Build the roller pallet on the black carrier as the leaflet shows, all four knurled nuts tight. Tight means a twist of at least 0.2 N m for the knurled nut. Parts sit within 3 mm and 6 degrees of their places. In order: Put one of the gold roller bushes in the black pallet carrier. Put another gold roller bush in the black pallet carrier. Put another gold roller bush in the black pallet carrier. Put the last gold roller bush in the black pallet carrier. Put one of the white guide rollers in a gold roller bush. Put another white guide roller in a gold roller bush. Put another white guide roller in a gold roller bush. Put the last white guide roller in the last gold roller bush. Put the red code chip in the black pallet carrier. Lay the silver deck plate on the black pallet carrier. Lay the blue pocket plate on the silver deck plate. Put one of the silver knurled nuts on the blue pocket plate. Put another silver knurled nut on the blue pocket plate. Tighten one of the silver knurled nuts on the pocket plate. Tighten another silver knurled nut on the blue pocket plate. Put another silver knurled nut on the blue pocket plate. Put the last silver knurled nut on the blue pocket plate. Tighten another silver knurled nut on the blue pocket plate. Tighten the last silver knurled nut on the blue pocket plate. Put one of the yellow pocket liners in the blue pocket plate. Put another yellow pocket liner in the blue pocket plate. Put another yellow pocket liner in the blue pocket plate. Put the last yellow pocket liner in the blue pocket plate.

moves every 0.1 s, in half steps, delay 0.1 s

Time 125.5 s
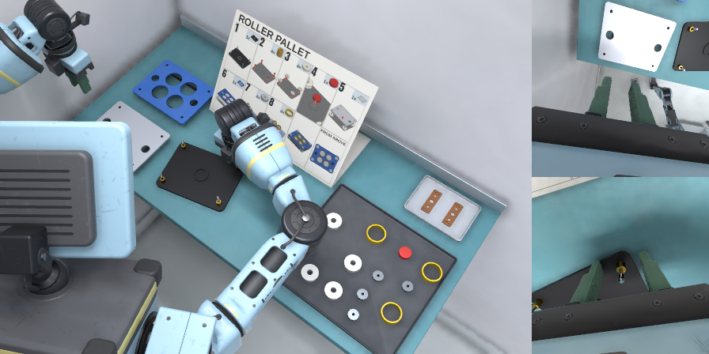C560 R476806434501600499578499437053e511754366 L384747456500600500579500439026e333716403

R502458498
R505434497
R514422490500498500500
R538436473500496500500
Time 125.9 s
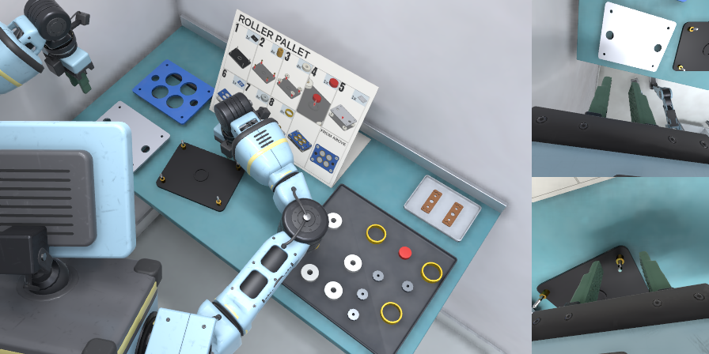C560 R477797434500600499578499437053e512751366 L384747456500600500579500439026e333716403

R565464457500496500500e552480451
R581484447
R583496444500498500500
R583502444500496500500
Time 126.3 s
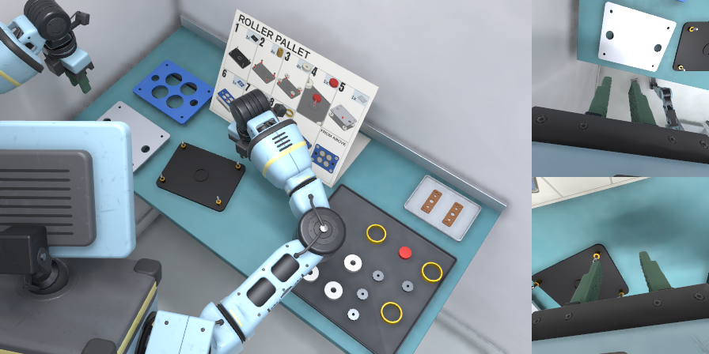C560 R491788424500600500579500439053e524747354 L385747456500600500579500439026e333716403

R583502446
R583500446500496500500
R583500444
R583500444498496500500e535496426
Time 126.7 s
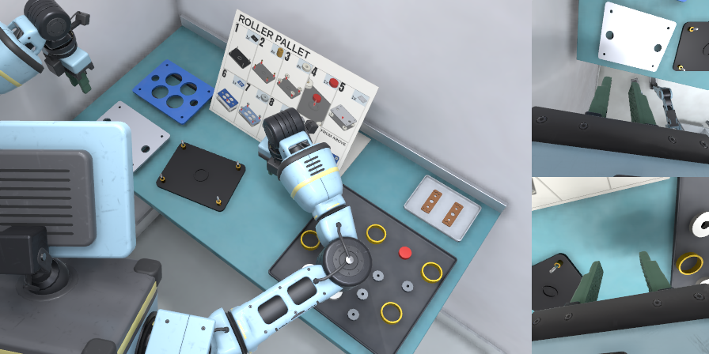C560 R509788412500600501581500441053e534748338 L384747456500600500579500439026e333716403

R581502445e528496431
R581502445500498502500e527498429
R581508447500498502500e522498431
R567528455500496500500e514510444
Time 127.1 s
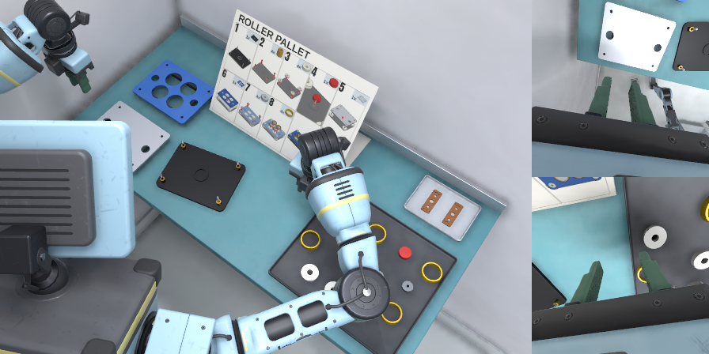C560 R526788399500600500582500443053e539748323 L384748456500600500579500439026e333717403

R549544469e510508457
R527554482e505508477
R509542493e501512490
R500522500
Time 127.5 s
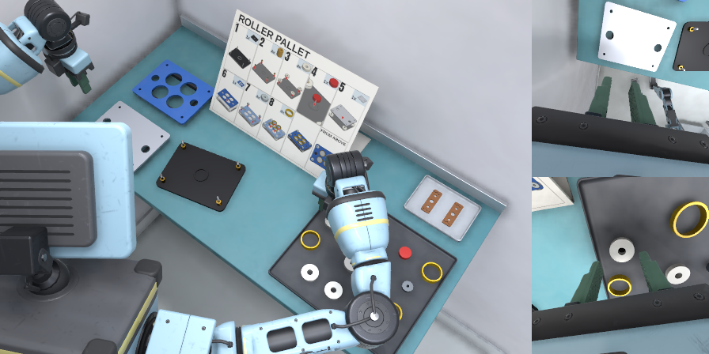C560 R535796393500600500583500444053e540749317 L384748456500600500579500439026e333717403

hold
hold
hold
hold
hold
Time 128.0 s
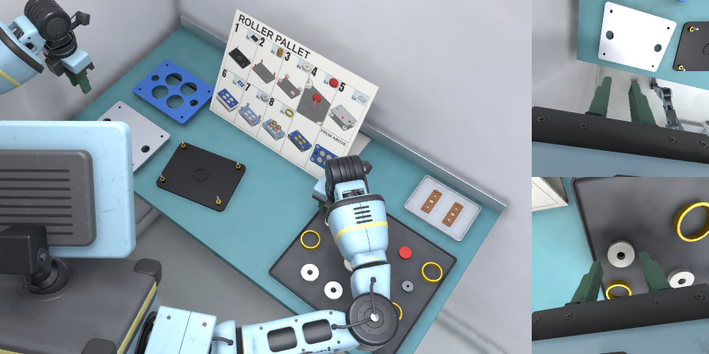C560 R535799393500600500583500444053e540750317 L384747456500600500579500439026e333716403

R502510500
R502522500
R502528500
R500526500
R500520500
